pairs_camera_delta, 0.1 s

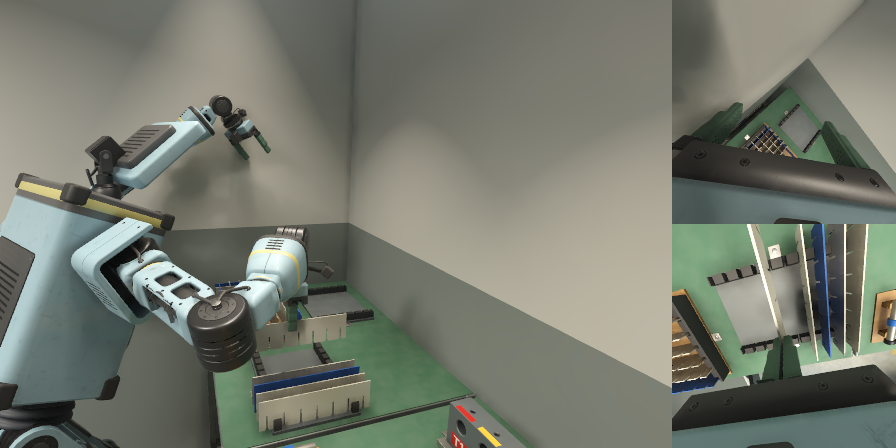R -107 243 932, -3 98 20, 35 20 -91, 1. L -300 -268 1460, 49 70 53, 79 -11 -60, 110. Base. Camera 580, 3 -98 -20

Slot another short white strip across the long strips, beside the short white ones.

R: position x=-20 y=-17 z=+42 rotation rx=+0.0 ry=+0.0 rz=+0.1 grip=-1 | L: position x=+0 y=+0 z=+0 | base forward=+0 left=+0 turn_left=+0.0
